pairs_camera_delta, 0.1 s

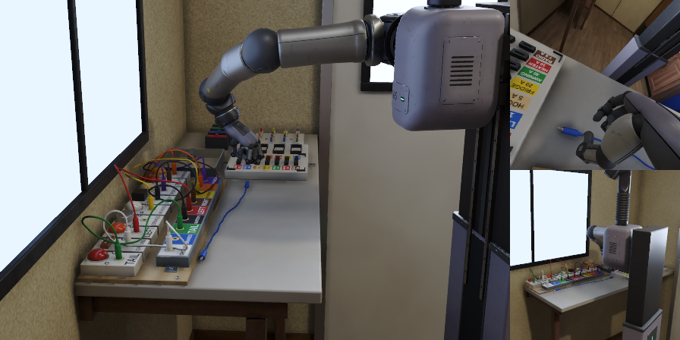R -23 -18 1788, -7 85 52, 87 31 -38, 10, tips 15 23 90, 14 55 91, 6 37 62, -8 34 56. Base. Camera 543, 0 -96 -28

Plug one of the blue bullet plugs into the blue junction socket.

position x=+3 y=+5 z=+4 rotation rx=+10.8 ry=-11.6 rz=-14.1 grip=+1 thumb thumb_x=+0 thumb_y=+0 thumb_z=+0 index index_x=+0 index_y=+1 index_z=+0 middle middle_x=+0 middle_y=+0 middle_z=+0 ring ring_x=+0 ring_y=+0 ring_z=+0
